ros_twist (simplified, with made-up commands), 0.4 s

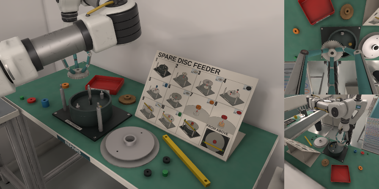R 483 1 204, 1 1 -100, -52 -86 -1, 26, tips 0 -17 199, 18 10 199, -17 11 199. Base. Camera -64 -774 627, 67 54 -51, 62 -78 0

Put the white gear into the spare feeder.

twist: {linear: {x: -0.003, y: -0.100, z: -0.044}, angular: {x: 0.00, y: 0.00, z: 0.00}}
gripper: {position: 0.011}
thumb: {thumb_x: 0.000, thumb_y: 0.000, thumb_z: 0.000}
index: {index_x: 0.000, index_y: 0.000, index_z: 0.000}
middle: {middle_x: -0.003, middle_y: -0.001, middle_z: 0.002}
cmd_vel: {linear: {x: 0.000, y: 0.000}, angular: {z: 0.000}}
